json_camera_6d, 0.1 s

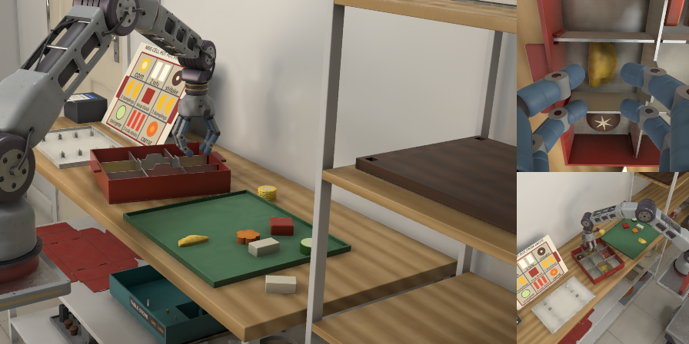R -164 -61 1985, -3 95 31, -92 10 -39, 29, tips 18 -22 146, 18 23 146, -18 23 146, -18 -23 146. Base. Camera 657, 4 -95 -31
{"arm": {"position": [-0.164, -0.061, 1.985], "rotation": [0.401, 0.300, -0.865, -0.916, 0.098, -0.390], "gripper": 0.029, "thumb": [0.018, -0.022, 0.146], "index": [0.018, 0.023, 0.146], "middle": [-0.018, 0.023, 0.146], "ring": [-0.018, -0.023, 0.146]}, "base": [0.000, 0.000, 0.000]}

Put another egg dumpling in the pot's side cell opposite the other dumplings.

{"arm": {"position": [-0.164, -0.061, 1.986], "rotation": [0.401, 0.300, -0.865, -0.916, 0.097, -0.390], "gripper": 0.039, "thumb": [0.018, -0.028, 0.146], "index": [0.018, 0.028, 0.146], "middle": [-0.018, 0.028, 0.146], "ring": [-0.018, -0.029, 0.146]}, "base": [0.000, 0.000, 0.000]}
